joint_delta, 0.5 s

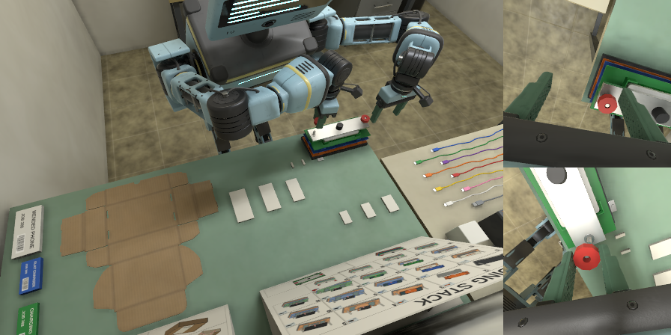R joints 139 -5 -88 95 -71 88 -150, 353 117 150, 0 0 -100, 94 -33 0, 29. L joints 126 69 -79 120 -79 103 -133, 421 339 137, 0 0 -100, -8 -100 0, 80. Torso joints 366. Base. Camera 817 -347 867, -47 23 -85, 44 90 0

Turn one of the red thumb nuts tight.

R484510486521483486507492 L500498500500500501502500 B500500500
